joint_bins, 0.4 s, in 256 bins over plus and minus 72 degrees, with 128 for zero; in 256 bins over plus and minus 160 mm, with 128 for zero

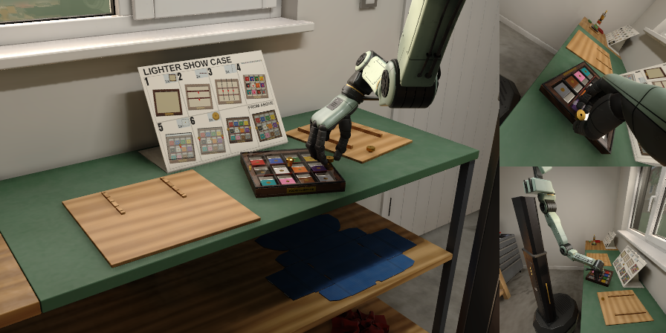R joints 85 22 66 35 -101 -109, 229 -457 51, 0 -1 -100, 89 46 0, 27, tips 19 33 149, 31 79 150, 8 79 150, -13 48 80. Torso joints 773. Base. Camera 339 965 629, 7 -91 -40, -100 -8 1

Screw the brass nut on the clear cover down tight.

123 138 111 118 118 98 47 128 129 128 128 127 128 128 127 128 128 128 129 128 128 128 128
